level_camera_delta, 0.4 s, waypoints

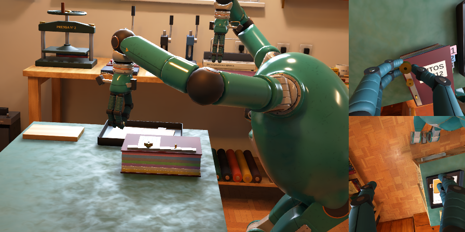R 188 257 1961, 0 100 0, -21 0 -98, 126, tips 0 -75 146, 12 74 147, -12 74 147. L -136 392 1414, -2 100 0, 38 0 92, 14, tips 0 16 144, 12 -16 146, -12 -16 146. Base. Camera 538, 1 25 97, 100 -5 0

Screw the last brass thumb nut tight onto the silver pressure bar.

R500500500 L596501488500466500486t500480491i500517493m500518493 B500500500
